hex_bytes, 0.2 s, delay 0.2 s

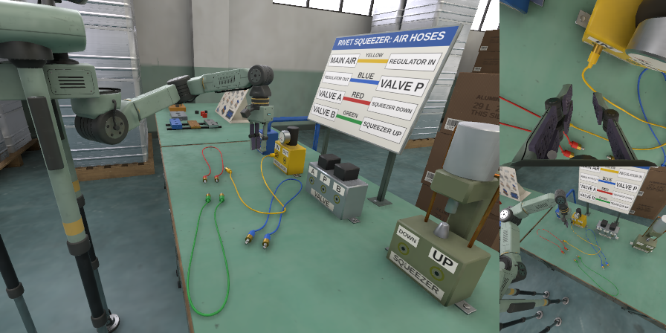R 48 287 908, 3 100 -4, 69 -6 -72, 30. Base. Camera 382, 2 38 92, 100 -4 0

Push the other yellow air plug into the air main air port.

6FF7517FD81B82C374BF2800800800
